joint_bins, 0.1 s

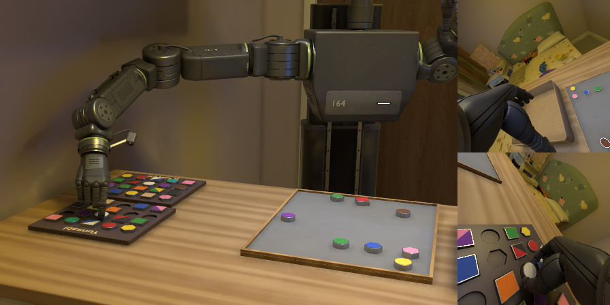R joints 89 84 -109 64 124 -41 -43, 474 -618 24, 0 0 -100, 99 12 0, 15, tips 12 20 104, 12 58 106, 6 37 56, -8 35 50, -18 34 45. L joints 146 24 -116 95 106 -71 65, 510 55 373, 0 0 -100, -100 0 0, 81, tips 13 10 103, 18 -89 104, 3 -90 105, -11 -90 102, -24 -88 86. Torso joints 619. Base. Camera 1631 -426 415, -97 5 -23, 5 100 1

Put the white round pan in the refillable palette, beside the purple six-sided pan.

128 128 128 128 128 128 128 0 127 126 129 127 131 129 128 128 128 128 128 128 128 128 128 128 128 128 128 128 128 128 255 128 128 128 128 128 128 128 128 128 128 128 128 128 128 128 128 128 128 128
